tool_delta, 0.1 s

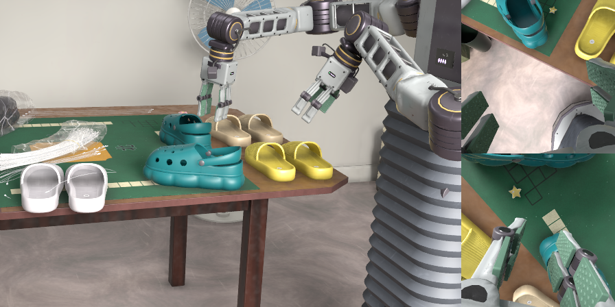R -24 428 1897, -9 99 8, -85 -12 50, 41. L 205 358 1641, -45 86 22, 42 -1 91, 112. Camera 585, 2 28 96, 100 -6 0

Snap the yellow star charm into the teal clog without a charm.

R511487500503495482500 L500500500
